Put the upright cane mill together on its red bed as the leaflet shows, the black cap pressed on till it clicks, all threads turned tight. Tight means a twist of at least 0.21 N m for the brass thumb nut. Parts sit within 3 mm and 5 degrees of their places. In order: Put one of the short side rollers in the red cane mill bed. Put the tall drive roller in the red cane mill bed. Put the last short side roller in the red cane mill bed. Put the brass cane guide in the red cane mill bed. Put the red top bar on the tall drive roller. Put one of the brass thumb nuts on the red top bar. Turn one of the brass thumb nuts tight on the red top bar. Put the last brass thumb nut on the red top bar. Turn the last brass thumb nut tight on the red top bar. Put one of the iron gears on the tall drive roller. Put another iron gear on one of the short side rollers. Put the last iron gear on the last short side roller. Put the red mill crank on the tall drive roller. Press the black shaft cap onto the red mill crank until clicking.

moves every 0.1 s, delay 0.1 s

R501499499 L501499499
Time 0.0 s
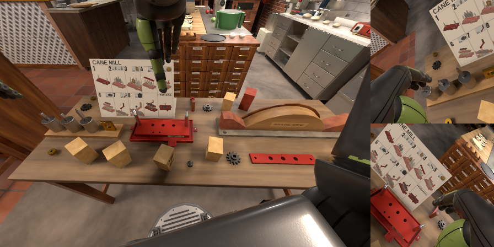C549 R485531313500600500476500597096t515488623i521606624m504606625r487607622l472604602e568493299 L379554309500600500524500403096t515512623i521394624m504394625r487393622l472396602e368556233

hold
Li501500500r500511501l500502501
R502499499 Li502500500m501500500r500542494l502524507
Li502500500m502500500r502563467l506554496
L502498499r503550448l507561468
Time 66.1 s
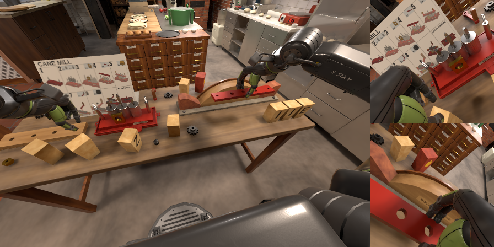C549 R561575361500600500477500597038t515520624i525573625m506573625r490543556l478542551e621541284 L409577315500600500524500403009t515471624i515436625m506457574r490459566l479461559e369532229

hold
hold
hold
B504500503
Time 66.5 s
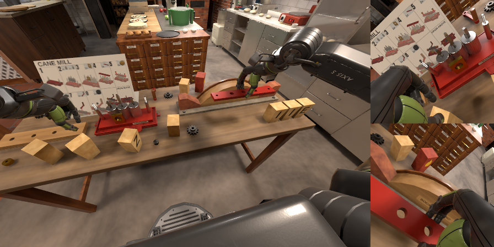C549 R561576361500600500477500597038t516520624i525573626m505573625r490543556l478542551e621541284 L409577315500600500524500403009t515471624i515436625m506457574r490459566l479461559e369532229

B514502512
B528505524
B540507534
Rt503543482 B546508539
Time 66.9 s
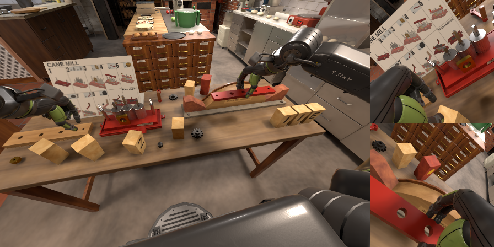C549 R561575362500600501477499597038t516520624i525573625m505572625r490543556l478542551e622541283 L408577316500600501524501403009t515471624i515436625m506457574r490459566l479461559e368532231

B546508539
B540507534
B529505525
B515503513
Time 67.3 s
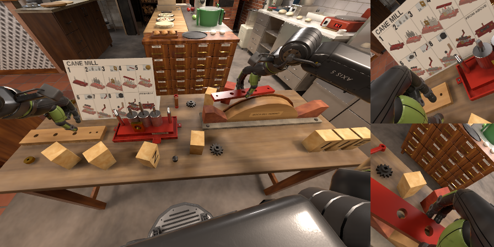C549 R561576360500600499477501597038t515520624i525573626m505573625r490543556l478542551e623541279 L409578314500600499524499403009t515471624i515436625m506457574r490459566l479461559e370532226

hold
hold
hold
hold
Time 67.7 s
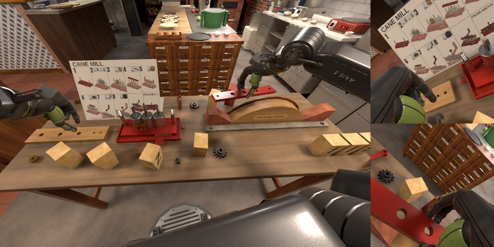C549 R561575360500600500477500597038t515520624i525573625m505573625r490543556l478542551e622542284 L409577314500600501524501403009t515471624i515436625m506457574r490459566l479461559e368533229

hold
hold
hold
hold
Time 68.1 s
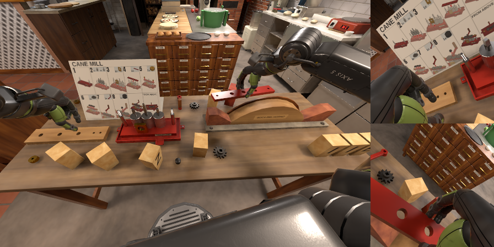C549 R561576361500600500477500597038t515520624i525573625m505573625r490543556l478542551e621541284 L409578315500600500524500403009t515471624i515436625m506457574r490459566l479461559e369532229

hold
hold
Lt500502501i500497501m500500501
Lt500512502i501485502m499498515
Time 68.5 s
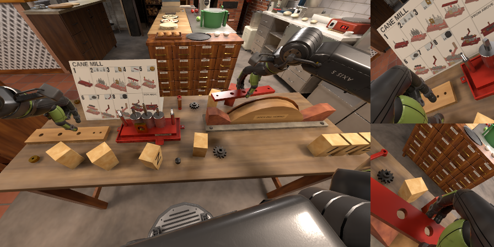C549 R561576361500600500477500597038t515520624i525573625m505573625r490543556l478542551e621541284 L409577315500600500524500403010t515471624i515435625m506457575r490459566l479461559e369532229

Lt500527502i503473502m498486536
Lt500535499i507467499m497458546
Lt500529497i506474497m500446533
Li505486496m502459513
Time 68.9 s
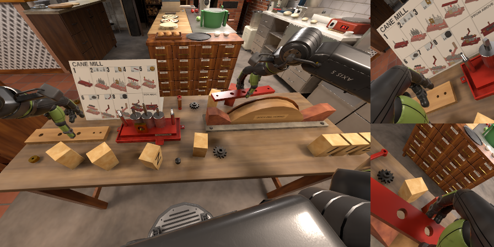C549 R561576361500600500477500597038t515520624i525573625m505573625r490543556l478542551e621541284 L409577315500600500524500403070t515501626i520403627m504430620r490459566l479461559e369532229

Lm502474501
Li502497499
hold
hold
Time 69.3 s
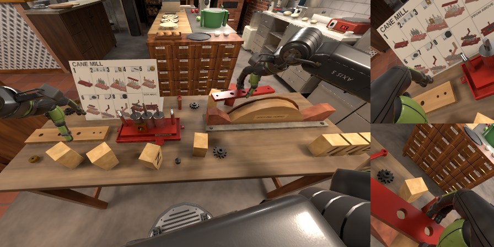C549 R561576361500600500477500597038t515520624i525573625m505573625r490543556l478542551e621541284 L409577315500600500524500403096t515512623i523397625m506394625r490459566l479461559e369532229

hold
hold
R487496497 L486502497500502500500t500490501i500506500m500506500
R473495496500501500500 L472505495500505500500t500484501i500512500m500513500
R461495495500502500500 L458509493500507500500t500486501i500512500m500513500
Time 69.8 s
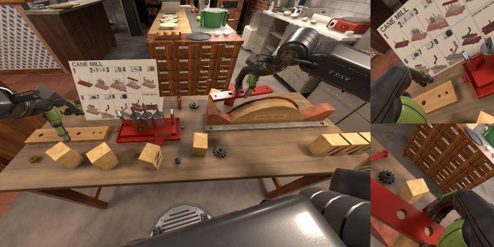C549 R557576360500600500477500597038t515520624i525573625m505573625r490543556l478542551e620541285 L405578314500600500522500402092t515506624i524400626m506397625r490459566l479461559e368534227

R455494495500502500500 L451510492500508500500t500488500i500512500m500512500
R454495495500502500500 L447510491500508500500t500488500i500513500m500512500
R455495495500503500500e474482526 L448510491500508501500t500489500i500513500m500512500
R456496495e470481526 L448510491501509501500t500495500i500505500m500511500
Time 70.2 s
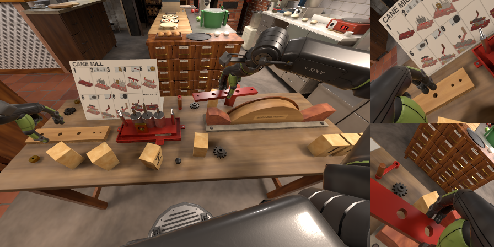C549 R539576359500600499480501598038t515520624i525573625m505573625r490543556l478542551e613535295 L385583312501600500510499401058t515489625i524417625m506414625r490459566l479461559e367544216

R456495495501502500500e468483525 L449510492501509501500t500497500i500503500m500505500
R456496495500502500500e465485525 L448510491500509501500t500501500m501500500
R456496496500502500500e463486523 L449510491500509501500t501494500i500505500m500501500r500500499l500500499
R456495496501502500500e461486521 L449510492500509501500t500498500i500501500m500502500r500501500l500501500
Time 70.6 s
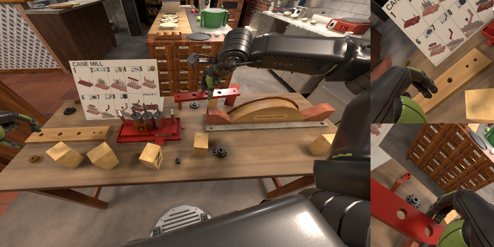C549 R519576357500600499483501599038t515520624i525573625m505573625r490543556l478542551e599528307 L362588309501600500496500400049t515485625i524422625m506421625r490459566l479461559e367548211

R456495495501502500500e459488519 L450511492500509501500t500491499i500504500m500506499r500500498l500500499
R456495495500502501500e458490517 L454517492500509501500t500501500i500499500m500501500r500500501l500500501
R457496495500503501500e458491514 L460526493500508501500
R457495496e456492512 L475536496
